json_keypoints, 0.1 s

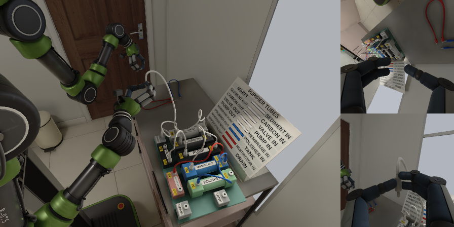R 413 40 1349, 82 49 28, 45 -87 21, 3, tips 0 -9 124, 12 11 131, -12 12 131. L 496 406 1178, 20 -57 -79, 67 68 -31, 26, tips 0 22 129, 12 -21 131, -12 -21 131. Base. Camera 250 -514 1757, 30 65 -70, 91 -41 1
{"right": {"points": [314.2, -18.8, 1314.8, 407.7, 50.3, 1346.6, 418.1, 30.2, 1351.4], "thumb": [0.0, -8.6, 124.3], "index": [11.5, 10.8, 131.1], "middle": [-11.5, 12.5, 131.4]}, "left": {"points": [471.0, 474.5, 1273.8, 510.9, 421.5, 1171.2, 480.2, 390.4, 1185.7], "thumb": [0.0, 22.0, 129.3], "index": [11.5, -20.9, 130.9], "middle": [-11.5, -21.3, 130.7]}, "base": [0.0, 0.0, 0.000]}

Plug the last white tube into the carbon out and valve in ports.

{"right": {"points": [341.7, -34.4, 1344.0, 422.6, 43.6, 1387.4, 429.9, 27.8, 1397.4], "thumb": [0.0, 9.0, 110.4], "index": [11.5, -8.3, 118.0], "middle": [-11.5, -8.1, 117.5]}, "left": {"points": [471.3, 474.6, 1273.9, 511.2, 421.6, 1171.3, 480.5, 390.5, 1185.8], "thumb": [0.0, 22.3, 129.4], "index": [11.5, -20.8, 131.0], "middle": [-11.5, -21.2, 130.8]}, "base": [0.0, -0.1, 0.000]}
